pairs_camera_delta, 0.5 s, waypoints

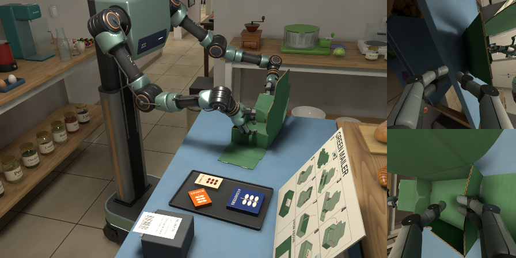R 241 -11 1358, 61 42 67, -23 91 -36, 20, tips 0 -19 146, 12 18 147, -12 18 147. L 384 -140 1668, -19 88 -44, -54 -47 -70, 13, tips 0 15 146, 12 -14 147, -12 -14 146. Base. Camera 734, -3 -88 -48

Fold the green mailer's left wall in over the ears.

R: position x=-1 y=+7 z=+4 rotation rx=+0.6 ry=-0.3 rz=+0.5 grip=+10 thumb thumb_x=+0 thumb_y=+0 thumb_z=-1 index index_x=+0 index_y=+14 index_z=+3 middle middle_x=+0 middle_y=+6 middle_z=+2 | L: position x=-12 y=-3 z=-60 rotation rx=+0.1 ry=-0.1 rz=+0.0 grip=+14 thumb thumb_x=+0 thumb_y=+9 thumb_z=+0 index index_x=+0 index_y=-10 index_z=+0 middle middle_x=+0 middle_y=-9 middle_z=+0 | base forward=+0 left=+0 turn_left=+0.0
